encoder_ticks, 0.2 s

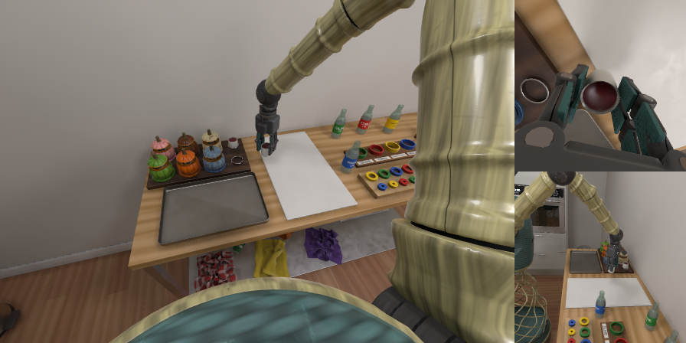R joints 139 19 15 103 -36 -44 74, 747 -244 104, 0 0 -100, -74 -68 0, 43. Torso joints 648. Base. Head -16 45. Camera 128 -23 619, 67 -20 -71, -28 -96 0
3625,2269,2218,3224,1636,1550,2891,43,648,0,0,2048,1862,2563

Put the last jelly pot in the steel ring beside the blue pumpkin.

3602,2226,2255,3197,1657,1544,2919,39,649,0,0,2048,1862,2563
